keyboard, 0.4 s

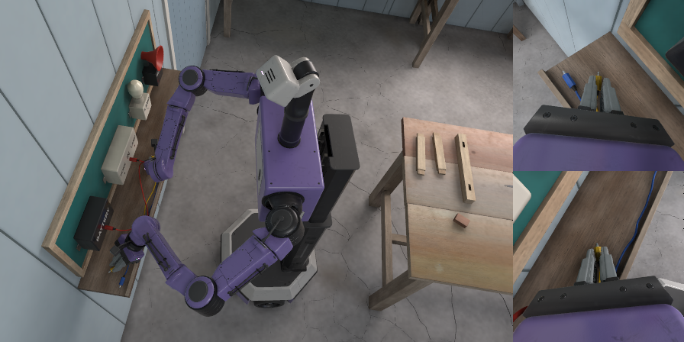R -306 1397 833, -30 72 62, 90 0 44, 12. L -380 1391 397, -56 73 -39, -57 0 82, 13. Base. Camera 1417, 7 87 50, 100 -8 0

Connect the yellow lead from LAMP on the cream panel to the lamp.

R> d6 r4 w12 q6 x12 L> d63 r23 w10 e6 l1 x13
